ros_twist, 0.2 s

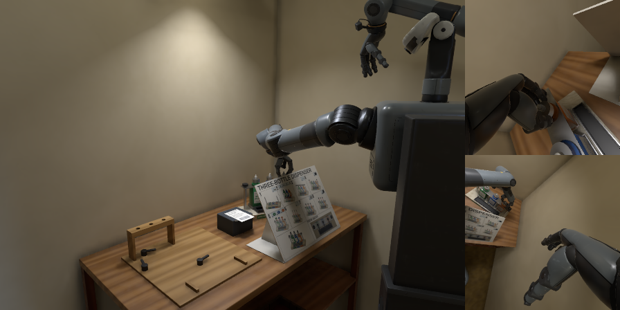R 386 118 691, -7 -39 -92, 89 39 -23, 96, tips 17 -13 122, 29 106 123, 6 107 125, -18 107 121. L 619 482 182, 0 1 -100, -61 79 1, 28, tips 17 -24 123, 25 -68 124, 6 -68 124, -13 -42 57. Base. Camera -967 268 653, 93 29 -23, 29 -96 -1

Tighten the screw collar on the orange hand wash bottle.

right_twist: {linear: {x: 0.000, y: 0.000, z: 0.000}, angular: {x: 0.00, y: 0.00, z: 0.00}}
right_gripper: {position: 0.096}
right_thumb: {thumb_x: 0.000, thumb_y: 0.000, thumb_z: 0.000}
right_index: {index_x: 0.000, index_y: 0.000, index_z: 0.000}
right_middle: {middle_x: 0.000, middle_y: 0.000, middle_z: 0.000}
right_ring: {ring_x: 0.000, ring_y: 0.000, ring_z: 0.000}
left_twist: {linear: {x: 0.000, y: 0.000, z: 0.000}, angular: {x: 0.00, y: -0.01, z: 0.07}}
left_gripper: {position: 0.030}
left_thumb: {thumb_x: -0.001, thumb_y: 0.036, thumb_z: 0.006}
left_index: {index_x: 0.000, index_y: -0.020, index_z: 0.002}
left_middle: {middle_x: 0.000, middle_y: -0.020, middle_z: 0.003}
left_ring: {ring_x: 0.000, ring_y: 0.000, ring_z: 0.000}
cmd_vel: {linear: {x: 0.000, y: 0.000}, angular: {z: 0.00}}
